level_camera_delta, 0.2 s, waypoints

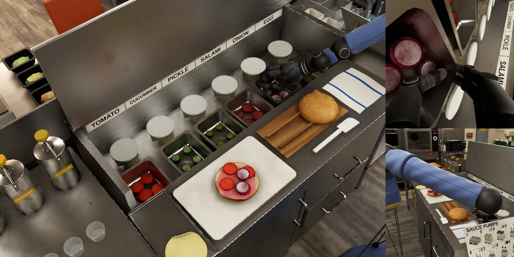R 239 1300 1325, -84 54 11, -53 -84 7, 13, tips 0 -19 176, 15 17 178, -15 17 178. Base. Camera 1369, -5 77 64, 100 7 0

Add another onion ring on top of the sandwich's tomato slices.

R500500500500500500499t500500500i500501500m500500500 B500500500
